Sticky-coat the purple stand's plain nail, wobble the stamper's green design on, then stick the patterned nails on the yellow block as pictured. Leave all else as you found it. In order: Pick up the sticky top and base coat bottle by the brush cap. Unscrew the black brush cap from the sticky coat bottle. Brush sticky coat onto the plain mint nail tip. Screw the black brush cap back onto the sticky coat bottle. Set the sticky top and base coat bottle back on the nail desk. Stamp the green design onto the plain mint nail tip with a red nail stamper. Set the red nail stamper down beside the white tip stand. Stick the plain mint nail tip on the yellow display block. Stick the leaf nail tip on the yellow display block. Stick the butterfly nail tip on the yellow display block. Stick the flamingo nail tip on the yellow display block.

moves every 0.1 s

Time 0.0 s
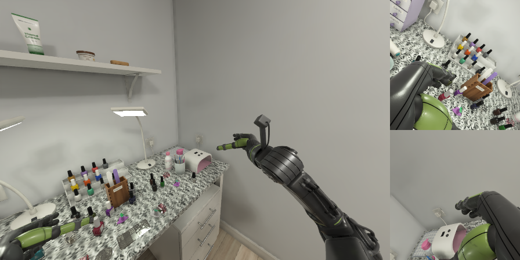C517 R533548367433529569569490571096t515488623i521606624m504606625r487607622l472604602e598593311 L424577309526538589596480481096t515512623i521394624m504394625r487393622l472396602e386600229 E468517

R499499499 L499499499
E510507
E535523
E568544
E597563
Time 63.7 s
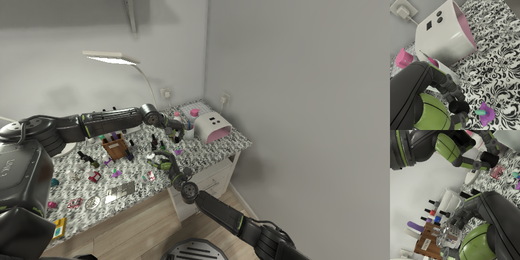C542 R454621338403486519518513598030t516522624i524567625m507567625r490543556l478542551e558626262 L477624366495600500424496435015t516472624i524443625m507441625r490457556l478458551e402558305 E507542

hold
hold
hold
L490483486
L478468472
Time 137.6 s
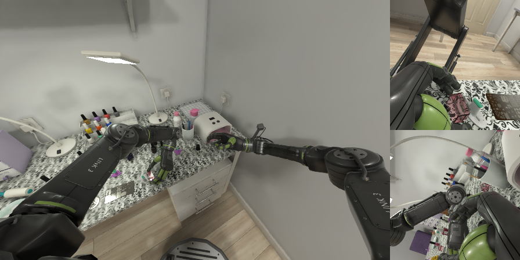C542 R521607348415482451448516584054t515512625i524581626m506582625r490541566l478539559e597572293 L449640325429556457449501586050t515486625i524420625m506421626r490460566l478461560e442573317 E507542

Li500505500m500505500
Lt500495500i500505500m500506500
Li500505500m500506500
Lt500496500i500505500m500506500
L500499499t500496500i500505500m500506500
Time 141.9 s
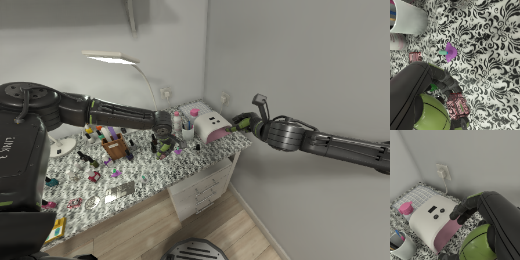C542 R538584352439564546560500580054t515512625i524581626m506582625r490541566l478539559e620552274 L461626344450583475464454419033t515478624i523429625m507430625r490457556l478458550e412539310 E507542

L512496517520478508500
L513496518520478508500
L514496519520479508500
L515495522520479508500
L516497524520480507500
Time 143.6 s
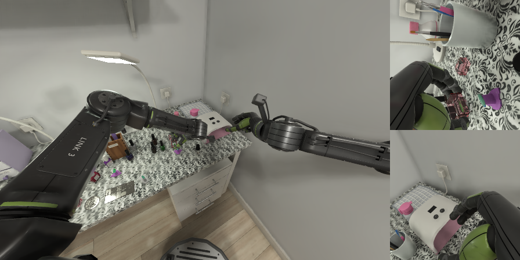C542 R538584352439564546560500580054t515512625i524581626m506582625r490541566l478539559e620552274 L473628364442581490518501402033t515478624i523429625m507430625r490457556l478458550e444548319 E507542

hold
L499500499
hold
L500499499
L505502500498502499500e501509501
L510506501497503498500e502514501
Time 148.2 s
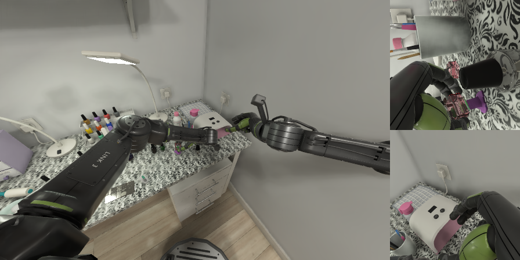C542 R538584352439564546560500580054t515512625i524581626m506582625r490541566l478539559e619552275 L478634365428568487515497401033t515479624i524430625m505431625r490457556l478458550e452566319 E507542

L494499498502500484500
L494498499502499485500e476490502
L496495499501499491500e486489501
L496491498e491492500
L493487498e491491500
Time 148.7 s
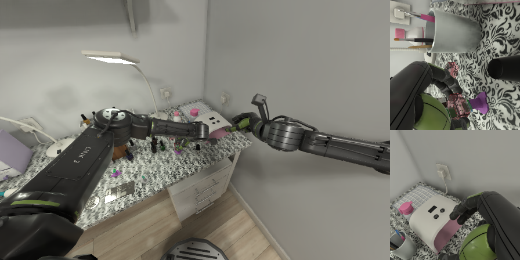C542 R538584352439564546560500580054t515512625i524581626m506582625r490541566l478539559e620552274 L477632364443581489515496401033t515479624i524430625m506430625r490457556l478458550e442561319 E507542

L489485498
L491489498
hold
hold
hold
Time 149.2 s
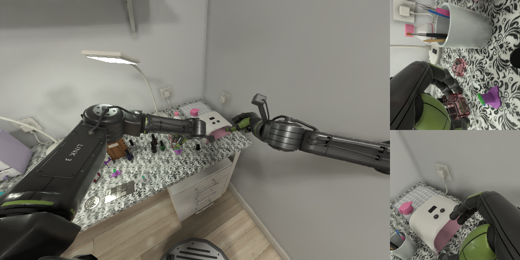C542 R538584352439564546560500580054t515512625i524581626m506582625r490541566l478539559e620552274 L474628364443581489515496401033t515479624i524430625m506430625r490457556l478458550e438558319 E507542

hold
hold
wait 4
L497494495492509497500
L494490490483518495500
L492487488480521494500
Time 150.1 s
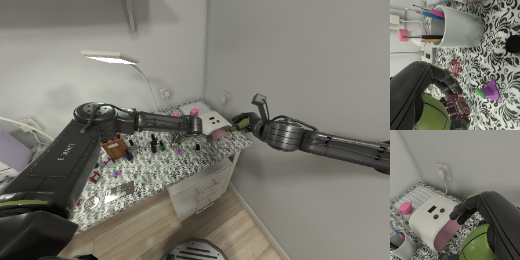C542 R538584352439564546560500580054t515512625i524581626m506582625r490541566l478539559e619552274 L473626361444581485501483401033t515479624i524430625m506430625r490457556l478458550e432555318 E507542

L492488488480521494500
L493490488480521493500
L493492487480521494500
L492493487479521494500e483496494
L492494486479521494500e487497495
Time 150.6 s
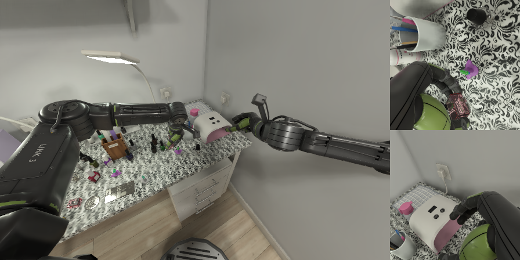C542 R538584352439564546560500580054t515512625i524581626m506582625r490541566l478539559e620552274 L469622354445580475462449423033t515479624i524430625m506430625r490457556l478458550e419552315 E507542

L492496486480521494500
L492497485480521494500
L492497485480522494500
L492499485480522494500
L492500485479521495500
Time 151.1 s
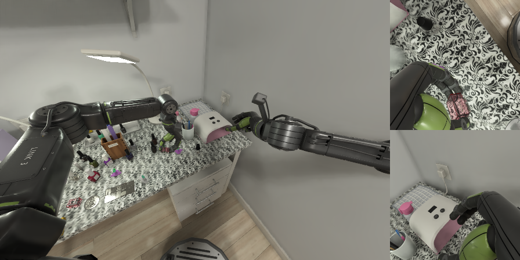C542 R538583352439564546560500580054t515512625i524581626m506582625r490541566l478539559e620552274 L465620346442575467432434469033t515479624i524430625m506430625r490457556l478458550e415554313 E507542

L492499485479521495500
L493500485480521494500
L493500484480521494500
L492501484480522494500e511508503
L492501485480521494500
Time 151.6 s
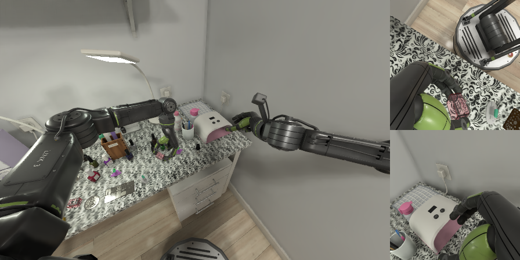C542 R538584352439564546560500580054t515512625i524581626m506582625r490541566l478539559e620552274 L460621338436568464423440524033t515479624i524430625m506430625r490457556l478458550e419560314 E507542

L493502485480521495500
L493505485479521495500e518509504
L493505485479521494500e521500506
L493506485480521494500e522497506
L493508486480521494500e524499505
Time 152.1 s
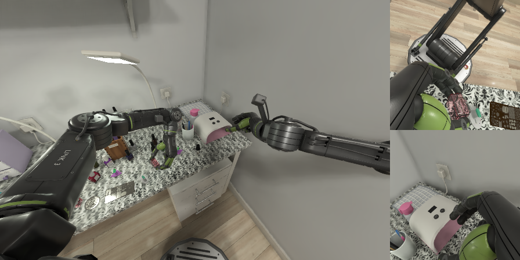C542 R538584352439564546560500580054t515512625i524581626m506582625r490541566l478539559e620552274 L456623330428560465438468572033t515479624i524430625m506430625r490457556l478458550e429563317 E507542

L493510487480521494500e525503504
L494512487481520495500e526505503
L495516488483518495500e527506502
L496523491488513496500e523514500
L497528495493507498500e519520497
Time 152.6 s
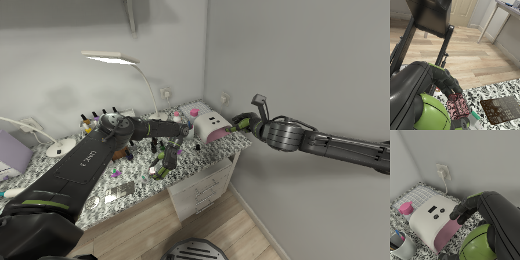C542 R538584352439564546560500580054t515512625i524581626m506582625r490541566l478539559e620552274 L453632324423556471465501594033t515479624i524430625m506430625r490457556l478458550e442566319 E507542

L498519497497503499500e512515498
Le503506499
hold
L499499499
hold
hold
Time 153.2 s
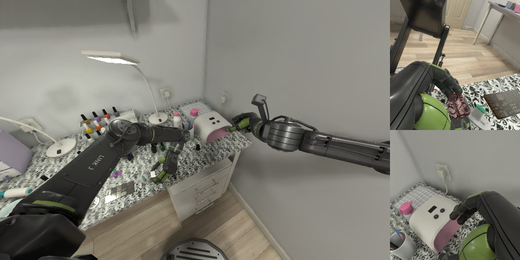C542 R538584352439564546560500580054t515512625i524581626m506582625r490541566l478539559e620552274 L453637324422556471468504595033t515479624i524430625m506430625r490457556l478458550e444570318 E507542

L500504500500499500500
L500508501499498500500e510507498
L500507500
L500503499t501486497i499506499m499507498
L499501499t500495500i500502500m500502500
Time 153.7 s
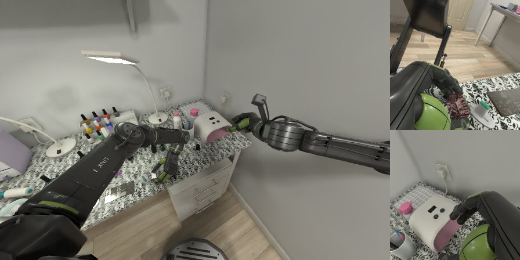C542 R538584352439564546560500580054t515512625i524581626m506582625r490541566l478539559e620552274 L453640324423556469466505594034t515479624i524430625m506430625r490457556l478458550e447572318 E507542

Lt500501500i500499500m500499500
Lt500503500i500497500m500497500
Lt500505500i500495500m500495500
Lt500508500i500491500m500490500r500502504l500501503
Lt500505500i500494500r500501504
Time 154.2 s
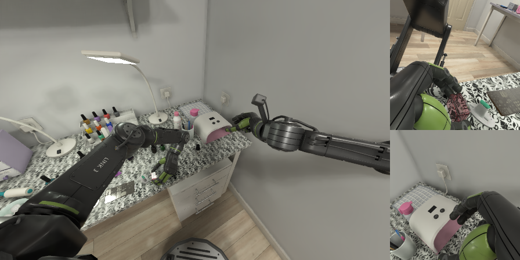C542 R538584352439564546560500580054t515512625i524581626m506582625r490541566l478539559e620552274 L453640324423556469466505594042t515483624i524425625m506426626r490457556l478458551e447573318 E507542

Lm500495499r500502507l501502506
Li500499500l501501503
Lr500500504
Lr500500502l500500502
Lr500500502
hold
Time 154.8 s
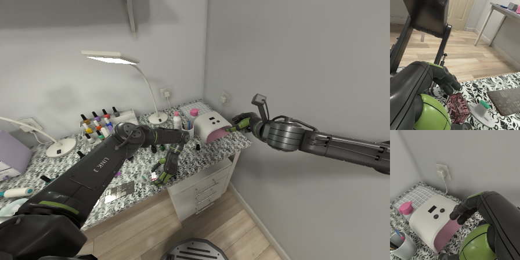C542 R538584352439564546560500580054t515512625i524581626m506582625r490541566l478539559e620552274 L453640324423556469466505594052t515487624i524420625m506419625r490459564l478460557e447572318 E507542

Lr500500501l500500502
hold
L500497499t500502500i500498500m500499500
L502488500e501491502
L504478501e502481504
L505470501e503474505
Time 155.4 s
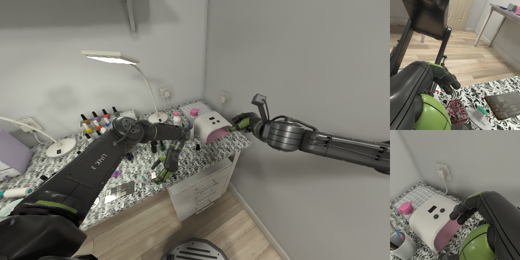C542 R538584352439564546560500580054t515512625i524581626m506582625r490541566l478539559e620552274 L454633325423556469466504594055t515489624i524418625m506418625r490459566l478460559e447568318 E507542

L504468500e501473504
L501479500500499500500e500484502
L499493499
hold
hold
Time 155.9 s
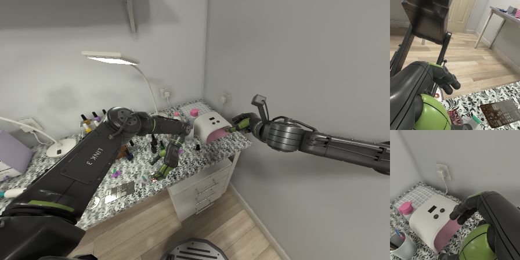C542 R538584352439564546560500580054t515512625i524581626m506582625r490541566l478539559e620552274 L455627325423556469465504594055t515489624i524418625m506418625r490459566l478460559e447560319 E507542

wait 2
Lt500502500i499496501m500504499
Lt500510501i496488501m499518490
Lt500518500i494484500m499531473
Lt500520499i494484499m500532460
Li498488498m499519464
